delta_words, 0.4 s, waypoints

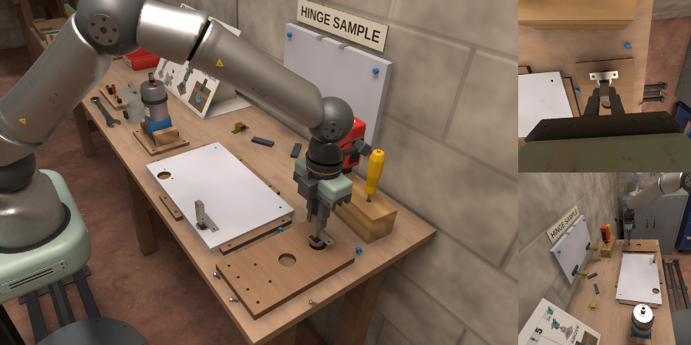R 122 536 587, 0 100 1, 56 1 -83, 17. Camera 624, 1 58 81, 100 -1 0

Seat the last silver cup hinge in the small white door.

R left 116 up 18 away 75 tipaway 0 close 17
